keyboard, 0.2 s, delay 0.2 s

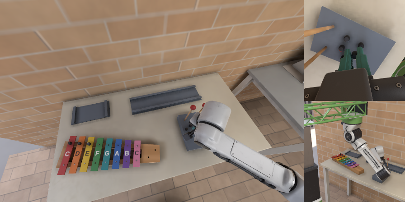R 218 549 167, 12 99 12, 71 0 -70, 13. Base. Camera 1422, 0 86 51, 100 0 0

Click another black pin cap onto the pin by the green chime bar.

> a47 f1 s9 x13
